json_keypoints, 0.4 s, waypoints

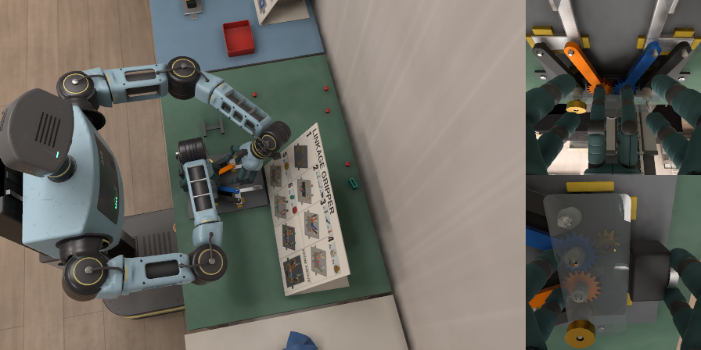R 326 68 55, -3 0 -100, -100 1 3, 83, tips 19 -48 132, 19 52 132, -19 52 132, -19 -48 132. L 437 68 94, -56 0 -83, 0 -100 0, 59, tips 19 38 131, 19 -38 131, -19 -38 131, -19 38 131. Base. Camera 444 -463 1371, 5 36 -93, 98 -18 -2
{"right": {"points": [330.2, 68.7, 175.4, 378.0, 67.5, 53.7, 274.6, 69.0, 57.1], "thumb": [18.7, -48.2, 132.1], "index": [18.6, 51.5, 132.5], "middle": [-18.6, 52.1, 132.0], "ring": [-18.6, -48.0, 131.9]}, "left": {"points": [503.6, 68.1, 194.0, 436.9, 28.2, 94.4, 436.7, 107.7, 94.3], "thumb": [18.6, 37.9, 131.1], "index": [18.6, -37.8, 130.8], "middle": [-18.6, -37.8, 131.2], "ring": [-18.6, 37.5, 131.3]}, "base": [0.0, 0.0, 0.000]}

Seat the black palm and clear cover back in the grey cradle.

{"right": {"points": [329.2, 68.1, 172.7, 369.8, 67.7, 51.4, 281.4, 68.9, 54.1], "thumb": [18.7, -23.2, 131.5], "index": [17.6, 6.5, 127.9], "middle": [-18.6, 20.0, 130.2], "ring": [-19.6, -12.0, 127.9]}, "left": {"points": [503.4, 67.9, 193.9, 436.7, 27.9, 94.3, 436.5, 107.6, 94.3], "thumb": [18.6, 38.0, 131.1], "index": [18.6, -38.0, 130.8], "middle": [-18.6, -38.1, 131.2], "ring": [-18.6, 37.7, 131.3]}, "base": [-0.1, 0.0, 0.000]}
